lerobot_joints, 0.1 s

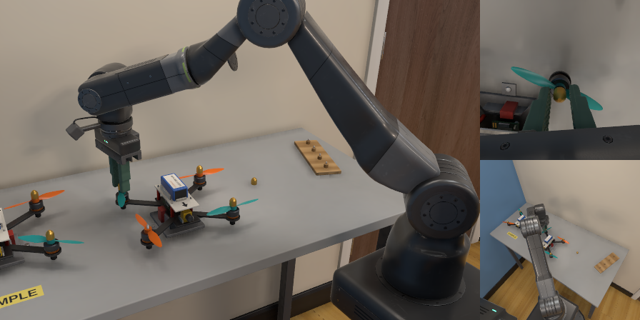R joints -45 53 57 0 69 126, 555 402 78, 0 0 -100, 99 14 0, 22. Torso joints 417. Camera -379 734 624, 74 -51 -45, -56 -83 3
{"j1.pos": -44.8, "j2.pos": 53.0, "j3.pos": 57.5, "j4.pos": 0.3, "j5.pos": 69.5, "j6.pos": 126.3, "grip.pos": 20, "t1.pos": 417.3}

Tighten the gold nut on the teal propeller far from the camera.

{"j1.pos": -44.8, "j2.pos": 53.0, "j3.pos": 57.5, "j4.pos": 0.2, "j5.pos": 69.6, "j6.pos": 96.6, "grip.pos": 20, "t1.pos": 417.3}
